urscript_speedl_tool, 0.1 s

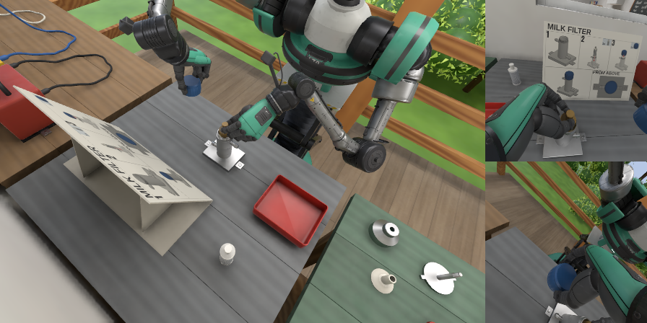R -105 444 545, 1 100 0, 47 0 88, 47, tips 15 15 124, 24 77 125, 6 76 125, -10 43 56, -22 42 51. L 2 485 430, -63 72 29, 42 0 91, 2, tips 15 -34 124, 16 -58 125, 6 -44 72, -10 -41 64, -21 -40 58. Base. Camera 1480, 8 83 54, 100 -9 0

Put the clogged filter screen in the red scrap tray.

speedl(in_tool([0.000, 0.000, 0.000, 0.00, 0.00, 0.00]), a=5) # right
rq_move(170) # right
set_thumb([0.000, 0.000, 0.000]) # right
set_index([0.000, 0.000, 0.000]) # right
set_middle([0.000, 0.000, 0.000]) # right
set_ring([0.000, 0.000, 0.000]) # right
set_little([0.000, 0.000, 0.000]) # right
speedl(in_tool([0.154, -0.003, -0.161, 0.00, 0.00, 0.00]), a=5) # left
rq_move(255) # left
set_thumb([-0.008, -0.017, -0.008]) # left
set_index([-0.003, 0.009, -0.007]) # left
set_middle([0.000, 0.000, -0.012]) # left
set_ring([0.000, 0.000, -0.017]) # left
set_little([0.000, 0.000, 0.000]) # left
set_base([0.000, 0.000, 0.00])
